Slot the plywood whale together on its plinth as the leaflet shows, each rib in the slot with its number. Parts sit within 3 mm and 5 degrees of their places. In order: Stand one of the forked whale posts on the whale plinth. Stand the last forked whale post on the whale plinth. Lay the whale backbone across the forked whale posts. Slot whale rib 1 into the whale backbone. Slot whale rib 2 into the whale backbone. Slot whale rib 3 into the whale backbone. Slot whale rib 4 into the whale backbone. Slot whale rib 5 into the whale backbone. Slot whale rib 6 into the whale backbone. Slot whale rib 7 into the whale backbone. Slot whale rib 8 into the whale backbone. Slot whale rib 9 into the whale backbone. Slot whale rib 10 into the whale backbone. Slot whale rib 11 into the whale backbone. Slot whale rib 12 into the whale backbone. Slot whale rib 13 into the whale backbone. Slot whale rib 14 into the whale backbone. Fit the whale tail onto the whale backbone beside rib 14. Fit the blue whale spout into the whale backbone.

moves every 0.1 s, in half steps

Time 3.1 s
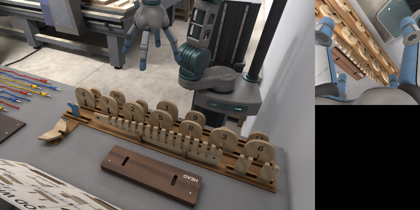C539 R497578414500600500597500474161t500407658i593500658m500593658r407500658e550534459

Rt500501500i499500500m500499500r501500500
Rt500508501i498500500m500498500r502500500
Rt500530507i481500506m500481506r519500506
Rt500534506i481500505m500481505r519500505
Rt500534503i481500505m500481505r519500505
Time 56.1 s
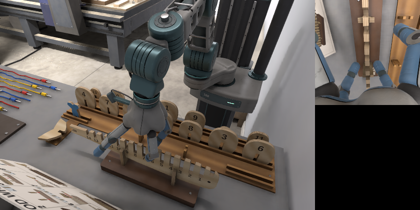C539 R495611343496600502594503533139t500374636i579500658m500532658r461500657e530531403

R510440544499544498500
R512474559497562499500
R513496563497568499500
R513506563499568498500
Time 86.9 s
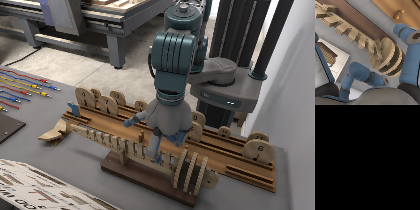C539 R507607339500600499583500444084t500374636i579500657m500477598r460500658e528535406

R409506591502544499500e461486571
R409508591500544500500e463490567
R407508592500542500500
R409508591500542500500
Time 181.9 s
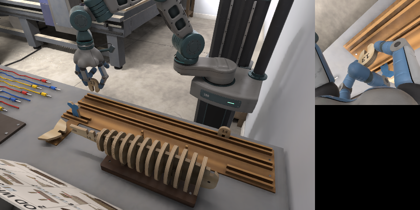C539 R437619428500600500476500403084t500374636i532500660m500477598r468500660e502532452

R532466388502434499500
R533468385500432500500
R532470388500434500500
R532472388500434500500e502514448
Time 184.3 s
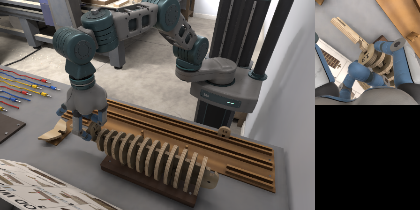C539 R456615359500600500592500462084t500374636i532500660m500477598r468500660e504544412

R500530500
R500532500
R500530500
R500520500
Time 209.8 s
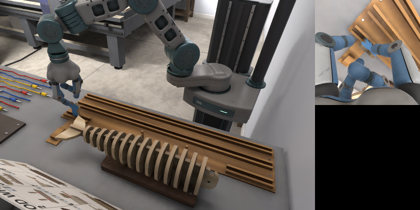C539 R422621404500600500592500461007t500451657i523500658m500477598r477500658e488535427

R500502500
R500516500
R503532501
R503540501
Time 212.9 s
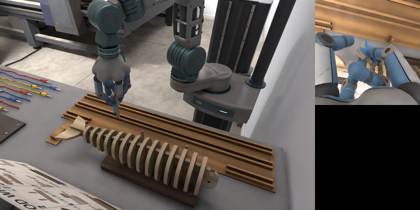C539 R472605382499600500554501416007t500451657i512500658m500477598r488500658e525521425

R623480446499542498500
R621480447501542497500
R621482447501542497500
R623482446501542497500
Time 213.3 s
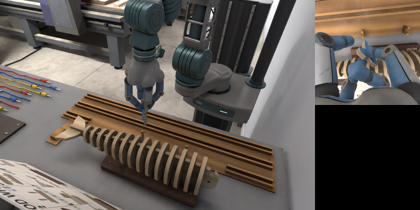C539 R497601371499600500526500403007t500451657i512500658m500477598r488500658e539522427

R621480447499542498500
R621480447501542497500
R621482447501542497500
R620482446499542498500
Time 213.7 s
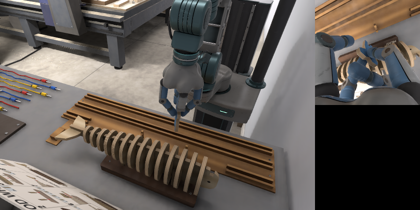C539 R521597360499600500495500400007t500451657i512500658m500477598r488500658e549523426

R620480446499542498500
R618480442501540497500
R597482425501538497500
R567486406499532498500
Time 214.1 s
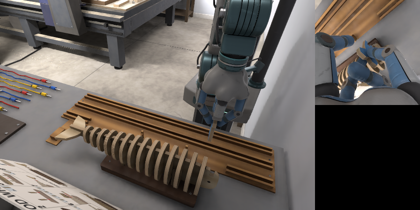C539 R543592346500600500467500406007t500451657i512500658m500477598r488500658e556522418

R521492393499520498500
R482498395499508498500
R465502418
R470502443
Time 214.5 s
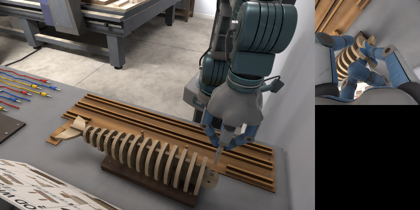C539 R540592327501600501461501408007t500451657i512500658m500477598r488500658e555522398

R485500469
hold
hold
hold
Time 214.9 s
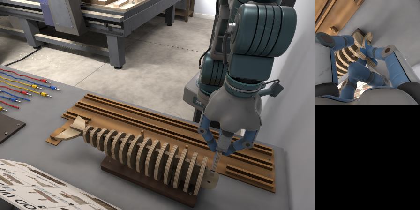C539 R539592324500600500462500408007t500451657i512500658m500477598r488500658e553522395

R500516500
R499530498500502500500
R498534501
R498528501
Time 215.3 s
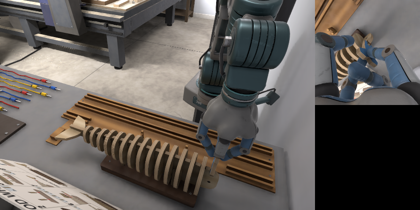C539 R539598324500600500461500408007t500451657i512500658m500477598r488500658e553522394

R500524500
R500522500
R500522500
R500520500
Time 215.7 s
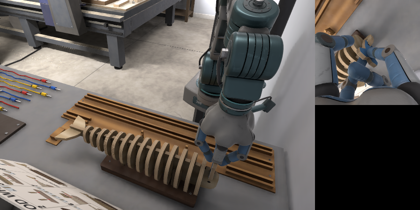C539 R539602324500600500461500408007t500451657i512500658m500477598r488500658e553523393

R500520500
R502518499
hold
R501504502
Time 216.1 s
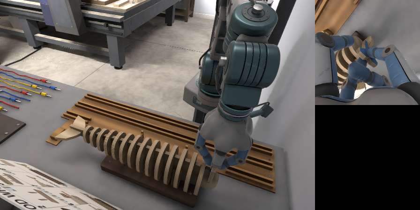C539 R539605324500600500461500408007t500451657i512500658m500477598r488500658e553523392

hold
hold
hold
Ri507500500r493500500
hold
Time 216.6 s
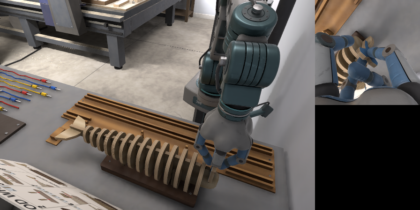C539 R539605324500600500461500408007t500451657i514500658m500477598r486500658e553523393

Ri507500500r493500500
Ri507500500r493500500
Ri507500500r493500500
Ri505500500r496500500
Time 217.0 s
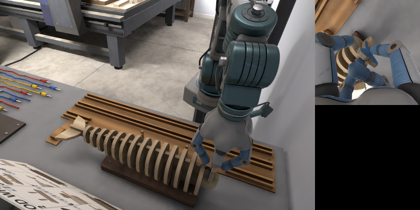C539 R539605324500600500461500408007t500451657i522500658m500477598r478500658e553523393

hold
hold
hold
R500480500
R500456500
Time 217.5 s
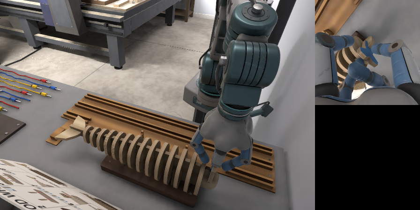C539 R539604324500600500461500408007t500451657i524500658m500477598r476500658e553523393

R502438511
R506432527
R514440558
R523452586
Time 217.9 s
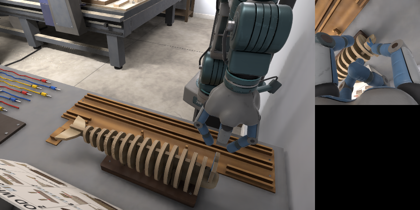C539 R540591330500600500461500408007t500451657i524500658m500477598r476500658e555521401

R525462596
R524468587
R518476567
R512484547
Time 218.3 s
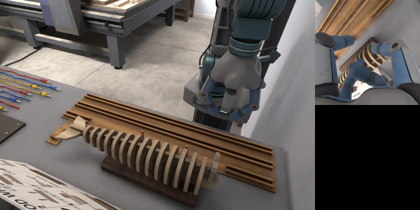C539 R545584348500600499461499408007t500451657i524500658m500477598r476500658e558522419

R506492524
hold
hold
hold
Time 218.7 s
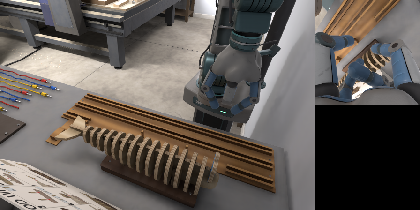C539 R546583351500600500461500408007t500451657i524500658m500477598r476500658e559523422

R498500501
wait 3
R497500499
hold
R500500500
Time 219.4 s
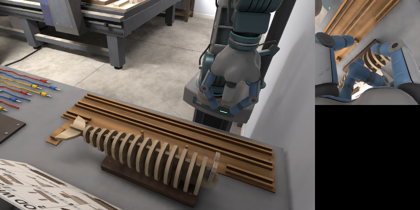C539 R546583351500600500461500408007t500451657i524500658m500477598r476500658e559523421

hold
hold
hold
hold
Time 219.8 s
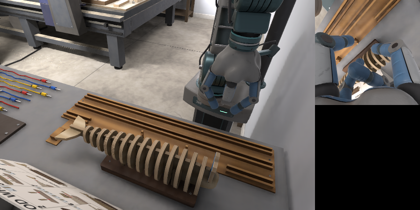C539 R546583351500600500461500408007t500451657i524500658m500477598r476500658e559523421

hold
hold
hold
hold
